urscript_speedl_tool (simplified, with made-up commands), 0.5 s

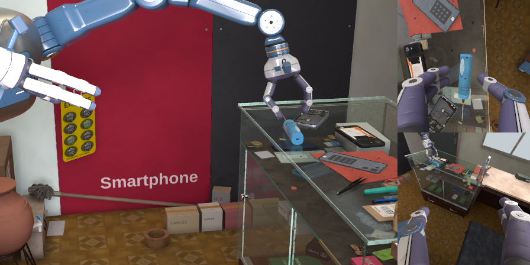R -203 274 974, 78 49 39, 55 -24 -80, 126, tips 0 -75 146, 12 74 147, -12 74 147. L 249 479 1598, 25 95 -19, -97 25 -7, 50, tips 0 34 145, 12 -34 146, -12 -34 146. Camera 560, 0 32 95, 100 -1 0

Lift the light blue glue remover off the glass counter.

right: speedl(in_tool([0.000, 0.000, 0.000, 0.00, 0.00, 0.00]), a=5)
right: rq_move(0)
right: set_thumb([0.000, 0.000, 0.000])
right: set_index([0.000, 0.000, 0.000])
right: set_middle([0.000, 0.000, 0.000])
left: speedl(in_tool([-0.006, 0.006, 0.049, 0.00, 0.01, 0.02]), a=5)
left: rq_move(158)
left: set_thumb([0.000, 0.011, 0.002])
left: set_index([0.000, -0.006, 0.002])
left: set_middle([0.000, -0.006, 0.002])
